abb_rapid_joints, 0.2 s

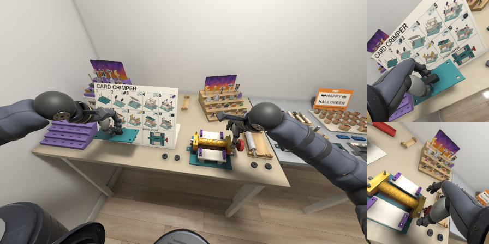R joints 67 34 -60 118 46 -98 61, 519 -94 128, 0 0 -100, 99 11 0, 84, tips 15 -3 125, 24 96 126, 6 96 126, -10 40 66, -22 39 60. L joints 80 99 -71 135 72 -68 46, 404 385 153, 0 0 -100, -99 -11 0, 12, tips 15 -33 124, 24 -60 125, 7 -60 126, -10 -42 56, -22 -42 51. Torso joints 653. Base. Camera 131 21 521, 72 18 -67, 25 -97 0
T_ROB_R: MoveAbsJ [67.3,34.0,-59.8,118.4,45.6,-97.9,61.4], vmax, fine, tool0;
T_ROB_R: g_MoveTo 84.5;
T_ROB_R: Set_thumb [14.8,-3.3,124.6];
T_ROB_R: Set_index [23.9,96.3,125.6];
T_ROB_R: Set_middle [6.4,96.2,125.7];
T_ROB_R: Set_ring [-10.0,40.1,65.7];
T_ROB_R: Set_little [-21.6,38.7,59.5];
T_ROB_L: MoveAbsJ [79.9,99.3,-70.8,134.6,71.9,-68.2,46.0], vmax, fine, tool0;
T_ROB_L: g_MoveTo 12.5;
T_ROB_L: Set_thumb [15.3,-32.6,124.0];
T_ROB_L: Set_index [23.5,-60.1,125.1];
T_ROB_L: Set_middle [6.7,-60.1,125.7];
T_ROB_L: Set_ring [-10.4,-42.4,56.0];
T_ROB_L: Set_little [-21.9,-41.7,51.3];
Set_torso [653.0];
Set_base [0.0,0.0,0.0];

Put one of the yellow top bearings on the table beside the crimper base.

T_ROB_R: MoveAbsJ [67.1,34.1,-59.8,118.3,45.4,-97.7,61.3], vmax, fine, tool0;
T_ROB_R: Set_thumb [14.8,-3.2,124.6];
T_ROB_R: Set_index [23.9,96.4,125.5];
T_ROB_R: Set_middle [6.4,96.3,125.7];
T_ROB_R: Set_ring [-10.1,40.2,65.3];
T_ROB_R: Set_little [-21.0,39.1,59.4];
T_ROB_L: MoveAbsJ [77.6,105.3,-75.4,131.9,71.6,-59.5,39.5], vmax, fine, tool0;
T_ROB_L: g_MoveTo 0.3;
T_ROB_L: Set_thumb [17.4,-54.5,115.6];
T_ROB_L: Set_index [21.8,-49.3,121.2];
T_ROB_L: Set_middle [5.0,-47.3,119.7];
T_ROB_L: Set_ring [-10.7,-42.6,55.6];
T_ROB_L: Set_little [-21.4,-41.7,51.3];
Set_torso [653.9];
Set_base [0.1,0.0,0.0];
